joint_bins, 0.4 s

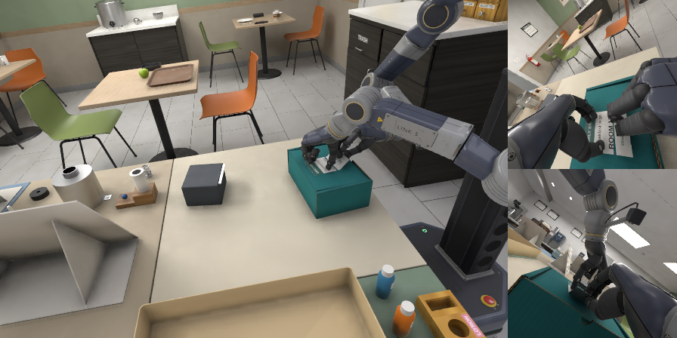R joints 49 30 -127 104 -66 -76 94, 453 -18 889, 78 4 -62, 62 3 78, 0, tips 15 41 123, 23 52 124, 6 53 124, -10 43 56, -22 42 51. L joints 26 58 -75 85 59 -62 -6, 518 -10 883, 1 -1 -100, -54 84 -2, 40, tips 15 -18 124, 24 -74 125, 7 -73 124, -10 -40 66, -21 -39 60. Torso joints 570. Base. Camera 779 657 1363, -9 -82 -57, -98 18 -11

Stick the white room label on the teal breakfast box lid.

127 128 132 129 130 130 125 22 128 120 129 129 136 129 128 135 129 128 128 129 128 128 128 128 128 128 128 128 128 128 106 127 128 128 128 127 129 127 127 129 128 128 128 128 128 128 128 128 128 128
